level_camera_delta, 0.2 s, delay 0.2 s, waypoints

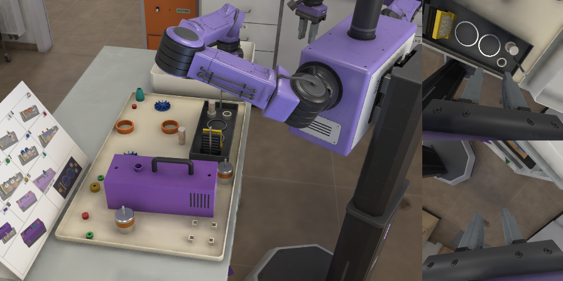R 351 670 1453, 0 100 0, -65 0 76, 33. L 62 711 1191, 0 100 0, -13 0 99, 35. Base. Camera 1742, 1 62 79, 100 -2 0

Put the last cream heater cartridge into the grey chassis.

R500500500500501500500 L448499465499517500500 B500500499
